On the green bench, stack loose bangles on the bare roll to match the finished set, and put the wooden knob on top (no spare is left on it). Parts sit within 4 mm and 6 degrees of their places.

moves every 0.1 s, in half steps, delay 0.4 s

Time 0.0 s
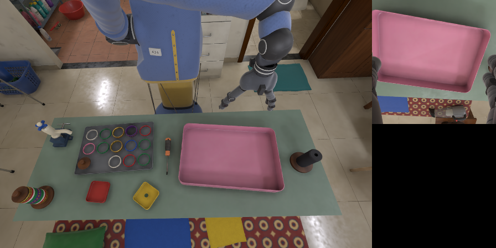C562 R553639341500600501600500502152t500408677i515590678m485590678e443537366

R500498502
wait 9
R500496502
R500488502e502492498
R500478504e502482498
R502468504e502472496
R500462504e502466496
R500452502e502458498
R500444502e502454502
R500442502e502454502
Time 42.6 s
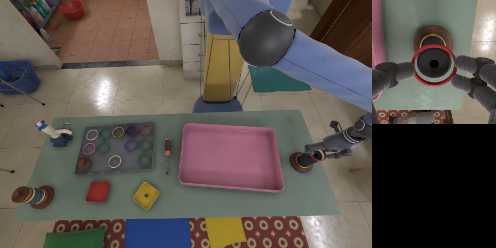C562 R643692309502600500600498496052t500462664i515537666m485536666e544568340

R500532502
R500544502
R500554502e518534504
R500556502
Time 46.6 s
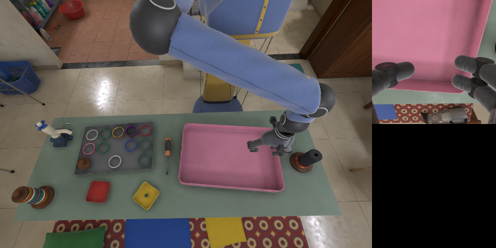C562 R573682309502600499600498495055t500460665i515538666m485538667e476556342

R387498504e406498542
R385498504e410502544
R387498502e414500547
R387498502e415496551
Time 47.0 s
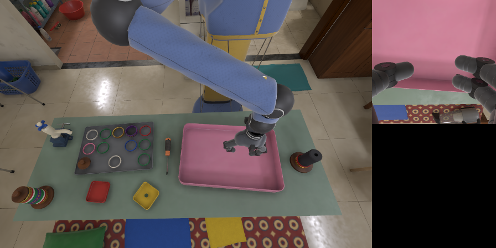C562 R551682309502600499600498495055t500460665i515538666m485538666e460554347

R385498504e419498553
R385494502e421500555
R387496504e423502558
R387498504500502500500e427502560
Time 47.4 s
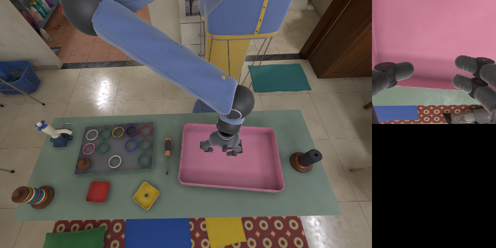C562 R527682309502600500600498495055t500460665i515538666m485538666e440553357

R387498502e433506558
R385496502e439506557
R387496504e445506555
R387498504e449502556
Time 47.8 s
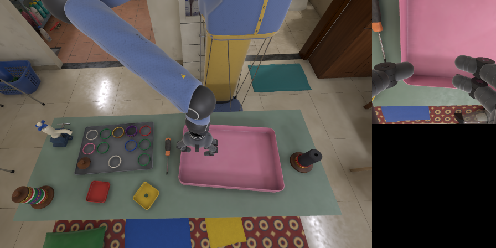C562 R499682310502600500600498495055t500460665i515538666m485538666e419552372

R387498504
R387496502
R385496504
R385496502e464502549
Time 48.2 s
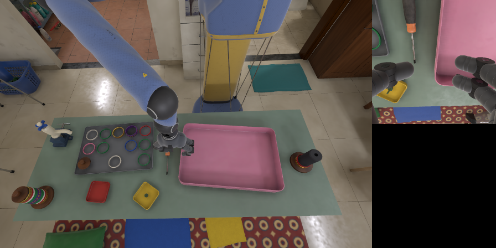C562 R474682310502600500600498495055t500460665i515538666m485538666e406553385

R387498502
R387498502
R387504504
R387510504e479508532
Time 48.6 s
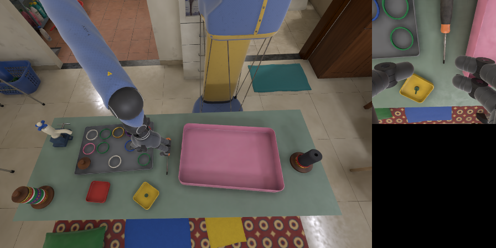C562 R450682310502600500600498494055t500460665i515538666m485538666e397554398

R389518502
R394530501
R399546503e489548511
R413564505
